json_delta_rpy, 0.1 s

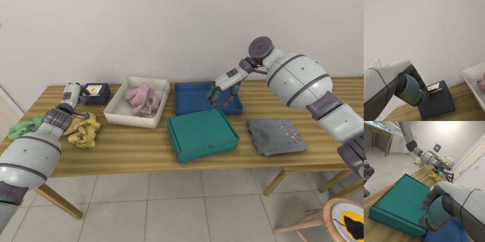R 768 -223 943, -1 8 -100, -13 99 8, 20, tips 22 37 153, 30 78 155, 6 78 154. L 954 417 890, 75 -6 -66, -66 -13 -74, 0, tips 22 -48 153, 25 -67 155, 9 -54 86. Base. Head -5 46. Camera 200 -7 1436, 70 -6 -72, -8 -100 0

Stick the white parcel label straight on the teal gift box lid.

{"left": {"position": {"x": 0.4, "y": 0.2, "z": 0.4}, "grip": 0.01, "middle": {"middle_x": 0.0, "middle_y": -0.1, "middle_z": -1.4}}}
